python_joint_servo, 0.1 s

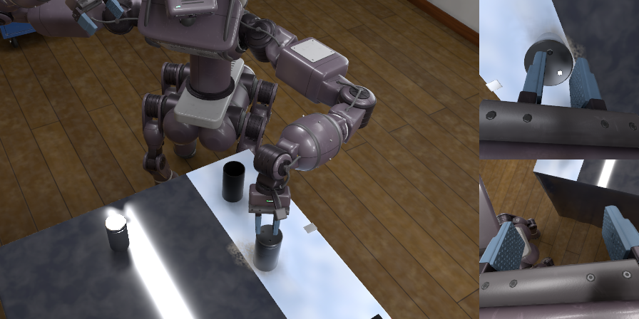R joints 61 95 44 144 -50 66 12, 469 -181 390, 26 77 -58, 94 -33 -1, 94. L joints 108 83 -51 91 74 -82 -133, 861 378 159, 36 8 -93, 21 -98 -1, 31. Torso joints 28. Camera 1613 441 1171, -68 -13 -72, -24 97 5
right.servo_j([1.065, 1.656, 0.759, 2.509, -0.879, 1.154, 0.217])
right.gripper.move(0.094)
left.servo_j([1.880, 1.454, -0.896, 1.595, 1.285, -1.429, -2.329])
left.gripper.move(0.031)
torso.move(0.028)

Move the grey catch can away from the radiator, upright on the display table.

left.servo_j([1.865, 1.476, -0.885, 1.592, 1.299, -1.414, -2.337])
left.gripper.move(0.063)
